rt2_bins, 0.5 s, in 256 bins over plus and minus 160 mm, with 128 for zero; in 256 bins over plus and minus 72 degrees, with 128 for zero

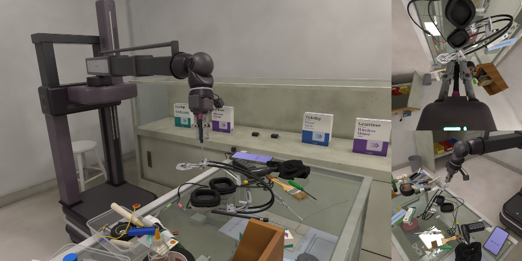R 1013 -298 195, 19 -25 -95, 98 11 17, 10. Camera 1438 -846 396, -61 75 -26, 78 63 -3

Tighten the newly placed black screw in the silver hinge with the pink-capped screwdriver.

0 128 125 127 124 149 196 255
